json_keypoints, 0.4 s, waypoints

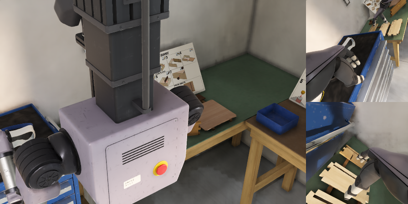R 606 -237 109, 0 1 -100, 100 3 0, 96, tips 15 -12 123, 26 106 124, 5 106 125, -16 106 121, -40 102 103. L 470 235 273, 0 0 -100, -82 57 0, 35, tips 15 -22 124, 23 -72 125, 5 -72 125, -13 -71 122, -33 -72 110. Base. Camera -715 411 1281, 68 -48 -55, -57 -82 1
{"right": {"points": [606.4, -238.1, 228.9, 548.5, -238.9, 108.9, 664.4, -235.4, 109.0], "thumb": [14.7, -12.0, 123.0], "index": [25.9, 105.6, 124.2], "middle": [5.0, 106.0, 125.4], "ring": [-16.1, 105.8, 121.4], "little": [-39.7, 102.1, 103.1]}, "left": {"points": [470.2, 234.7, 393.4, 448.0, 250.4, 273.4, 492.8, 219.1, 273.4], "thumb": [15.0, -22.2, 124.3], "index": [22.7, -71.8, 125.5], "middle": [5.0, -71.9, 125.3], "ring": [-12.9, -71.2, 121.7], "little": [-33.3, -72.2, 109.6]}, "base": [0.0, 0.0, 0.000]}

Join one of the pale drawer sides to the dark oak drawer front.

{"right": {"points": [602.2, -237.1, 172.3, 545.9, -239.0, 52.3, 658.2, -235.5, 52.2], "thumb": [14.8, -5.0, 124.9], "index": [25.1, 97.4, 125.7], "middle": [5.0, 101.0, 125.4], "ring": [-15.1, 99.8, 121.4], "little": [-38.8, 97.9, 105.4]}, "left": {"points": [470.2, 234.8, 393.4, 448.1, 250.3, 273.4, 492.6, 219.2, 273.4], "thumb": [15.1, -22.6, 124.5], "index": [22.6, -71.1, 126.0], "ring": [-13.4, -71.8, 121.8], "little": [-33.6, -72.2, 109.6]}, "base": [0.1, -0.1, 0.000]}
